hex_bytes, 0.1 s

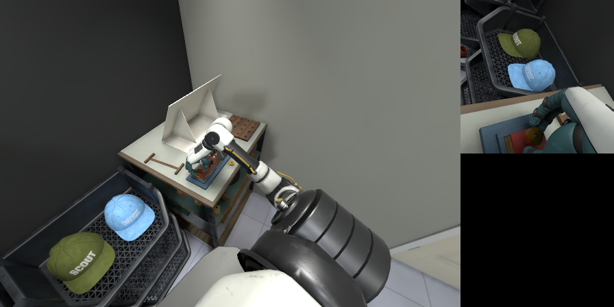R -126 535 411, 0 100 0, -97 0 -24, 25, tips 14 27 124, 23 67 125, 7 67 125, -10 40 66, -21 39 59. Base. Head -46 45. Camera 603, 1 72 69, 100 -1 0

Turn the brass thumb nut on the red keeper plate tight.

7FB8047FC7FE80280FD4F8008008008007F38008007F0800800800800800800800800800800800800
